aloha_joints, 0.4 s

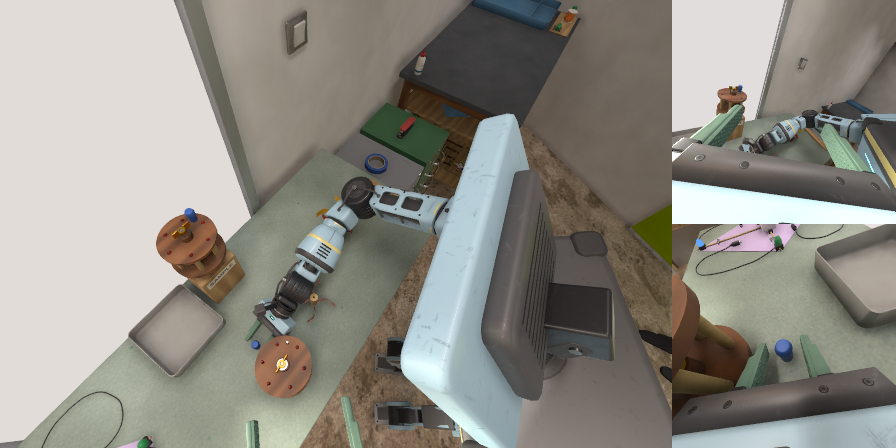R joints 83 35 -91 94 41 -23 -152, 567 -35 832, 50 64 -58, 79 -62 1, 44. L joints 82 54 -23 130 -72 49 3, 399 118 1297, 28 -95 -12, -95 -29 10, 110. Torso joints 448. Base. Camera 379 101 1757, -1 -51 -86, -100 -7 5
[1.427, 0.946, -0.400, 2.263, -1.253, 0.864, 0.053, 1.00, 1.447, 0.607, -1.583, 1.645, 0.714, -0.407, -2.654, 0.40, 0.448, 0.000, 0.000, 0.000]

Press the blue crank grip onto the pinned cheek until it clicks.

[1.427, 0.946, -0.400, 2.263, -1.253, 0.864, 0.052, 1.00, 1.447, 0.606, -1.583, 1.644, 0.714, -0.407, -2.654, 0.02, 0.448, 0.000, 0.000, 0.000]
